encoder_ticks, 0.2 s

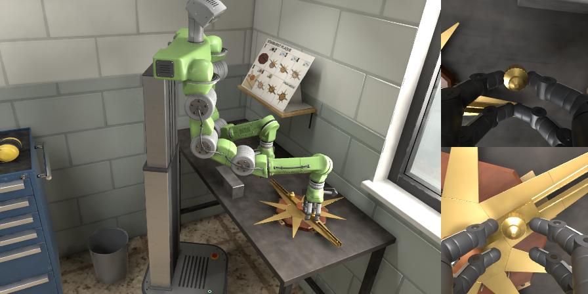R joints -1 6 48 44 138 122 -132, 565 -194 876, 0 0 -100, 0 -100 0, 32, tips 18 -24 146, 18 24 147, -18 24 146, -18 -24 147. L joints -31 -22 48 93 105 165 81, 360 27 926, -1 0 -100, -57 82 0, 18, tips 18 18 146, 18 -16 146, -18 -5 142, -18 6 142. Torso joints 771. Base. Camera 240 -1457 1864, -5 88 -48, 100 8 5
2041,2120,2591,2550,3617,3433,551,32,18,-24,146,18,24,147,-18,24,146,-18,-24,147,1692,1794,2591,3105,3244,3925,2973,18,18,18,146,18,-16,146,-18,-5,142,-18,6,142,771,0,0,2048

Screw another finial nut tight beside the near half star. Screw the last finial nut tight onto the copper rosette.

2053,2116,2626,2505,3631,3409,231,32,18,-24,146,18,23,147,-18,23,146,-18,-23,147,1692,1793,2592,3105,3244,3926,2972,3,18,0,139,18,9,134,-18,6,136,-18,-5,136,771,0,0,2048
